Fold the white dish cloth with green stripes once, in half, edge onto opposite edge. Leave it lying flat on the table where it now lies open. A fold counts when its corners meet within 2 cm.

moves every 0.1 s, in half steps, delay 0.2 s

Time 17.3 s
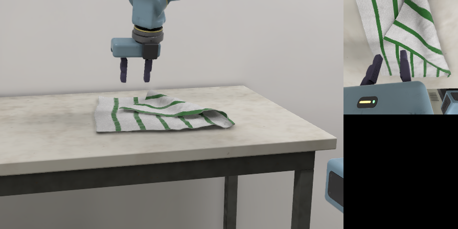C515 R482568573491597522596503527042e561496534

R481522512
R493510508
hold
R500500500
hold
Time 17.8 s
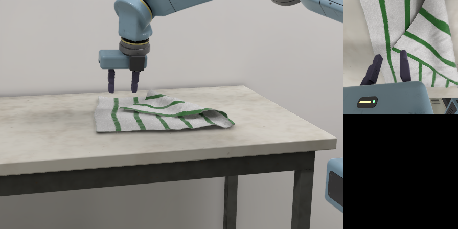C515 R478573576491597523596503527042e556504533

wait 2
R500508500
R500520500501500498500
R500534500
R498542499
R500536500
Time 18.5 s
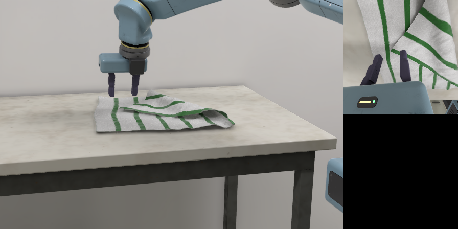C515 R478576576491597523596502527042e555505533

R500522500
R500510500
hold
hold
hold
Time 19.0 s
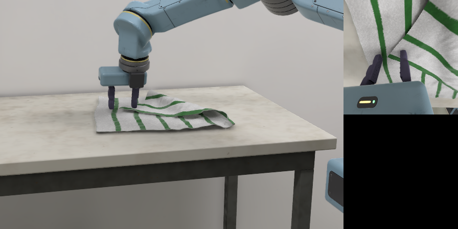C515 R478583576492597523596502527042e554509534

R500502500
R500504500
R499506502
R499506502
R499506502
R499506502
R499508502
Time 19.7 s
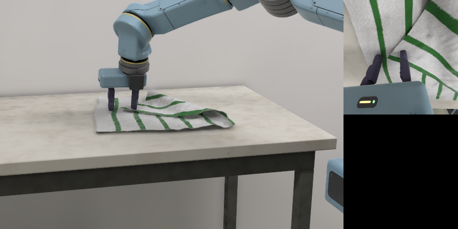C515 R478584576492597523596502527042e554510534

hold
hold
R502508501498500499460
R501508503498500499460
R499508502500500500460
R500508500500500500465
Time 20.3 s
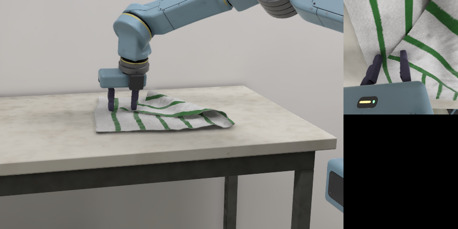C515 R478584577492597523596502527035e554511534

hold
hold
hold
hold
hold
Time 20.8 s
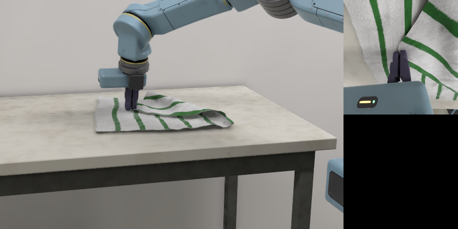C515 R478584577492597523596502527002e554511534

hold
R502494501503500502500
R506478501505500503500
R518454509502498504500
R534440518498496503500
R553442529492496502500
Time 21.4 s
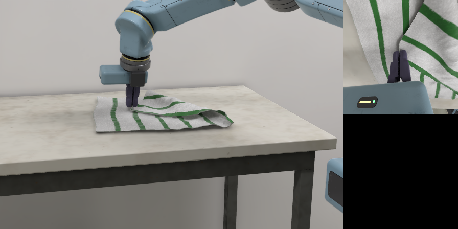C515 R479581577490596525596503527002e555507534

R564454533486494501500
R575472535484494504500
R583486533483494509500
R587496531484494511500
R585498530486494512500
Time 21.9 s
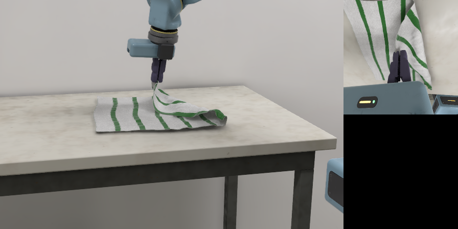C515 R495568586486598514595509531002e570495542

R583500533485494514500
R579504540481494517500
R568518550480494518500
R555526556480494518500
R538530546484494516500e548564540
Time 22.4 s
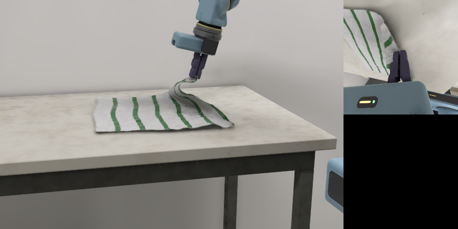C515 R517569596472596498590527534002e595492554

R523528532489494514500e541564534
R516528524492494514500e544580536
R513530522492496514500e548596533
R510532518494496515500e545606529
R506526510495496513500e533610522
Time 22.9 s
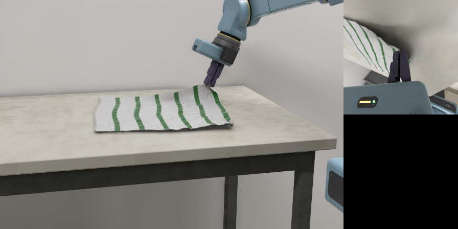C515 R525576606459590483583544534002e608509566

R502520508497498510500
R506516510499502506500
R505504508
hold
hold
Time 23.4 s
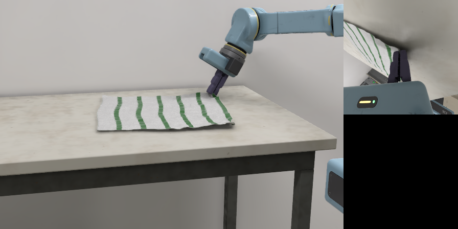C515 R527582609452585480578552533002e616530571

hold
hold
R500500500500500500514
hold
hold
hold
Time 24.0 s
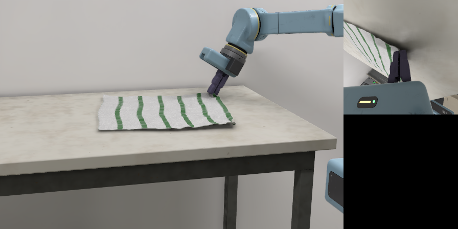C515 R527582610452585480578552533005e616530571

hold
hold
R508488502500502500522
R514472504501506498500
R514452499502510497500
R509438489501512491500
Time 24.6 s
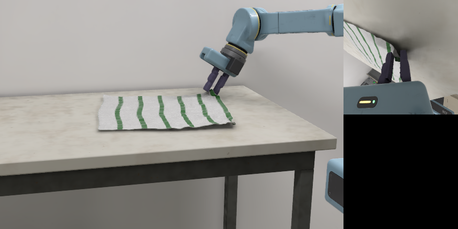C515 R528580610452585480579552532021e618528571

R499436478501514482500e494436490
R486440466504516474500e474430485
R467450450505516473500e456430481
R454458437504516474500e444436476
R442476430503512479500e439454478
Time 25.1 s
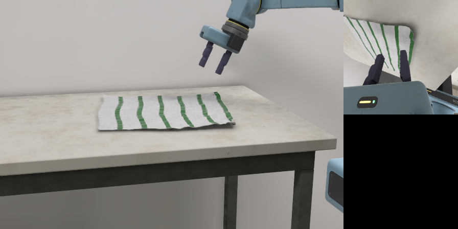C515 R528566606461591488588541524038e617515568

R436494427503506483500e438474479
R432504427503504488500
R432506427502504489500
R432506427502504489500
R434506428502504489500
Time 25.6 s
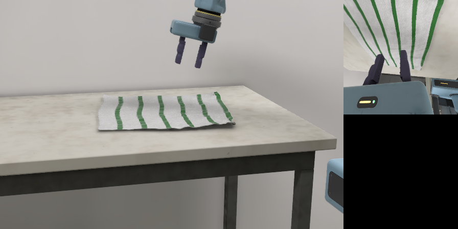C515 R513561587478597494596523516038e601504562

R432506427503502490500e425498469
R434506428503502490500e424504467
R435506429502504489500e421504460
R432504427503504488500e417506453
R432508427503504488500
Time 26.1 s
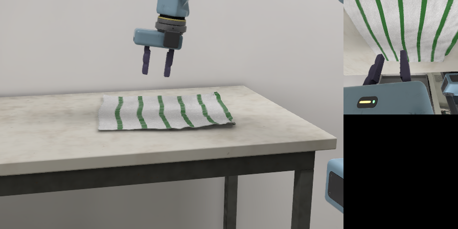C515 R494563564489599497598512513038e577502551

R435514429503504488500
R439522434502504492500
R443534436
R456540448
R469534463
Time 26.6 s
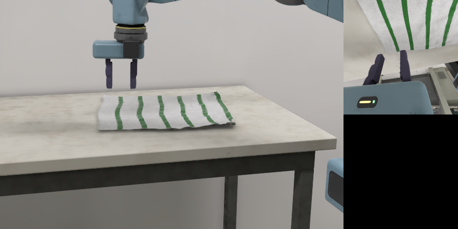C515 R478566546498600500600502510038e560505538

R478526475
R486518485
R495510492
hold
R500500500
